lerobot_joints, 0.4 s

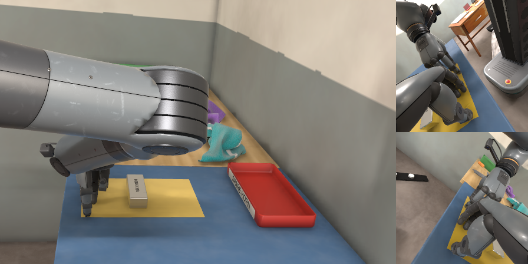R joints 82 24 -103 109 40 -34 53, 374 194 16, 0 1 -100, 24 97 1, 38, tips 16 15 124, 26 71 125, 6 69 125, -13 40 66. L joints -2 61 -5 115 97 -87 -75, 402 309 16, 0 1 -100, 16 99 1, 37, tips 16 -17 124, 26 -72 125, 6 -70 124, -13 -40 67. Torso joints 624. Camera 183 -753 494, 39 87 -30, 92 -38 10
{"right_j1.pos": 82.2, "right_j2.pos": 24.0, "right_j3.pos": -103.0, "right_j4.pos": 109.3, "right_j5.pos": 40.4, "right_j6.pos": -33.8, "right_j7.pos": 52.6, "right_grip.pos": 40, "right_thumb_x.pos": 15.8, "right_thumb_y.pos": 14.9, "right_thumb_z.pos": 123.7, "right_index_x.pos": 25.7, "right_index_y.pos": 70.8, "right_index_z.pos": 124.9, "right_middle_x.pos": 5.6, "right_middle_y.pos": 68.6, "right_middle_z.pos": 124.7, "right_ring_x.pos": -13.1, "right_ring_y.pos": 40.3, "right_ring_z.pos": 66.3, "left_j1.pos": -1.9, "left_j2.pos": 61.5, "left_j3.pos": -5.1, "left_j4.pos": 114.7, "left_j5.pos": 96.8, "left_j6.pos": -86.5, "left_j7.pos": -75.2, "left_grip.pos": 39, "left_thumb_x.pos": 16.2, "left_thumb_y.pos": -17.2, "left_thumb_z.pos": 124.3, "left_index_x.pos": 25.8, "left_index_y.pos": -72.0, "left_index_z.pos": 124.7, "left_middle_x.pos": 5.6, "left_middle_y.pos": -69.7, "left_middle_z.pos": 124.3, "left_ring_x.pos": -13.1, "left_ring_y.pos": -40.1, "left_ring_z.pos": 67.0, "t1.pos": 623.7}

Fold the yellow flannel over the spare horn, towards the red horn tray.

{"right_j1.pos": 81.2, "right_j2.pos": 23.5, "right_j3.pos": -102.8, "right_j4.pos": 108.1, "right_j5.pos": 39.4, "right_j6.pos": -32.8, "right_j7.pos": 52.5, "right_grip.pos": 20, "right_thumb_x.pos": 16.8, "right_thumb_y.pos": 16.3, "right_thumb_z.pos": 123.6, "right_index_x.pos": 24.4, "right_index_y.pos": 60.9, "right_index_z.pos": 125.2, "right_middle_x.pos": 5.6, "right_middle_y.pos": 60.6, "right_middle_z.pos": 124.7, "right_ring_x.pos": -13.4, "right_ring_y.pos": 40.9, "right_ring_z.pos": 65.6, "left_j1.pos": -1.7, "left_j2.pos": 60.7, "left_j3.pos": -5.4, "left_j4.pos": 114.0, "left_j5.pos": 97.4, "left_j6.pos": -86.4, "left_j7.pos": -75.7, "left_grip.pos": 22, "left_thumb_x.pos": 17.1, "left_thumb_y.pos": -25.7, "left_thumb_z.pos": 123.2, "left_index_x.pos": 24.7, "left_index_y.pos": -64.9, "left_index_z.pos": 124.8, "left_middle_x.pos": 5.6, "left_middle_y.pos": -61.7, "left_middle_z.pos": 124.4, "left_ring_x.pos": -13.1, "left_ring_y.pos": -39.5, "left_ring_z.pos": 66.7, "t1.pos": 622.8}
